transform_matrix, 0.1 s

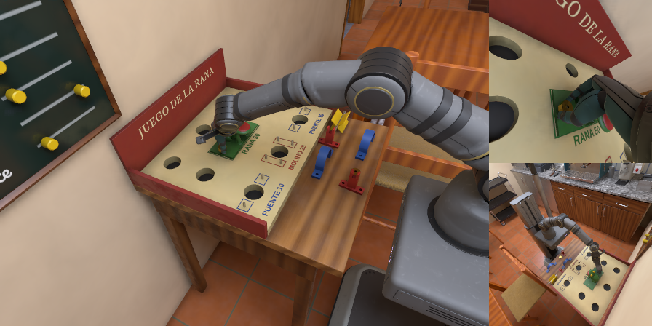R 664 -25 48, 1 0 -100, 74 -68 1, 12, tips 13 22 104, 13 57 106, 6 37 53. Base. Camera 258 495 623, 38 -60 -70, -88 -47 -8
matrix: 0.678 0.735 0.011 0.664 0.735 -0.678 -0.002 -0.025 0.006 0.009 -1.000 0.048; gripper: 0.012; thumb: 0.013 0.022 0.104; index: 0.013 0.057 0.106; middle: 0.006 0.037 0.053
base: 0.000 0.000 0.000

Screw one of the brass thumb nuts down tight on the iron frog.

matrix: 0.568 0.823 0.001 0.662 0.823 -0.568 -0.002 -0.026 -0.001 0.002 -1.000 0.048; gripper: 0.013; thumb: 0.012 0.022 0.104; index: 0.014 0.058 0.105; middle: 0.006 0.038 0.053
